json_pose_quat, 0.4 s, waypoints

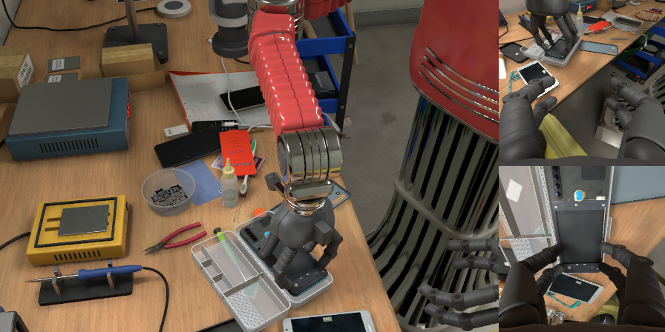R 555 95 770, 0 0 -100, -100 -4 0, 52, tips 18 -34 146, 18 35 146, -18 35 146, -18 -36 147. L 408 253 814, 30 -81 -50, -94 -35 0, 80, tips 18 48 146, 18 -48 147, -18 -49 147, -18 48 147. Camera 875 475 1452, -38 -62 -69, -85 52 -1
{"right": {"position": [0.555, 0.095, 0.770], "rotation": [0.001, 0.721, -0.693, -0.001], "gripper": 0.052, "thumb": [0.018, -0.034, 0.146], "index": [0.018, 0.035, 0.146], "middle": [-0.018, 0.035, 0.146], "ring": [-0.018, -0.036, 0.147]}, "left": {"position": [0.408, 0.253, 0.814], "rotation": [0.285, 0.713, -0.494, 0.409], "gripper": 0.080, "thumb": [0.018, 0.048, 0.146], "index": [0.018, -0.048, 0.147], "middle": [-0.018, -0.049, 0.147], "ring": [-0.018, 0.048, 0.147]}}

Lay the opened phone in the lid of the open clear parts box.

{"right": {"position": [0.555, 0.095, 0.761], "rotation": [0.001, 0.721, -0.692, -0.001], "gripper": 0.038, "thumb": [0.018, -0.005, 0.136], "index": [0.018, -0.006, 0.130], "middle": [-0.018, -0.007, 0.129], "ring": [-0.018, 0.007, 0.130]}, "left": {"gripper": 0.081, "thumb": [0.018, 0.049, 0.146]}}
